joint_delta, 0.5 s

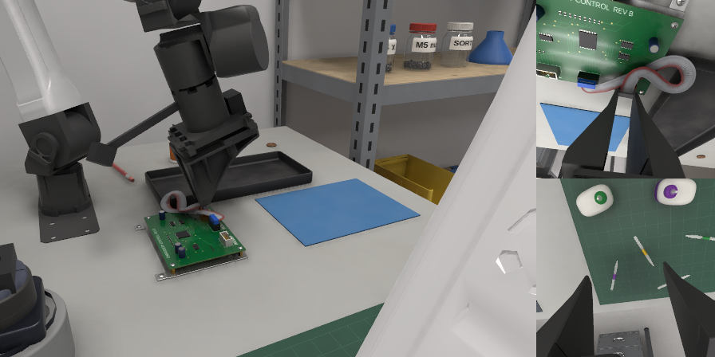R joints 1 28 71 84 89 -2, 397 -295 118, -5 1 -100, -6 100 2, 75. L joints 41 -17 137 47 102 41, 221 170 39, 31 1 -95, -2 100 1, 16. Camera 69 -326 282, 42 82 -39, 89 -45 1

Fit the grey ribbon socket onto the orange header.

L500501500500500500515
